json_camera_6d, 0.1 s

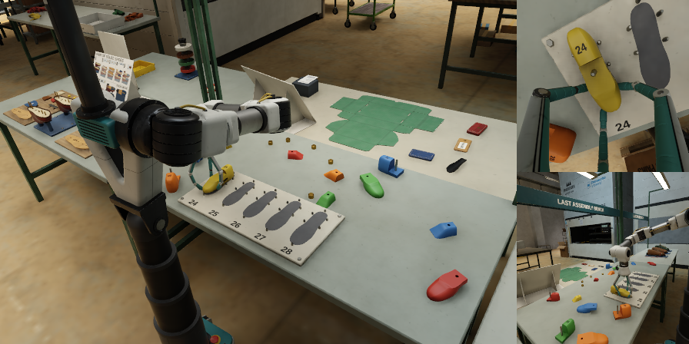R -190 48 1589, 10 83 55, -7 56 -82, 61, tips 0 -35 199, 34 20 199, -31 19 199. Base. Camera 954, -10 -82 -57
{"arm": {"position": [-0.190, 0.048, 1.589], "rotation": [0.992, -0.043, -0.116, -0.072, 0.562, -0.824], "gripper": 0.061, "thumb": [0.000, -0.035, 0.199], "index": [0.034, 0.020, 0.199], "middle": [-0.031, 0.019, 0.199]}, "base": [0.000, 0.000, 0.000]}

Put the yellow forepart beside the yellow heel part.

{"arm": {"position": [-0.188, 0.053, 1.593], "rotation": [0.992, -0.046, -0.118, -0.071, 0.567, -0.821], "gripper": 0.047, "thumb": [0.001, -0.027, 0.198], "index": [0.017, 0.010, 0.195], "middle": [-0.017, 0.015, 0.197]}, "base": [0.000, 0.000, 0.000]}
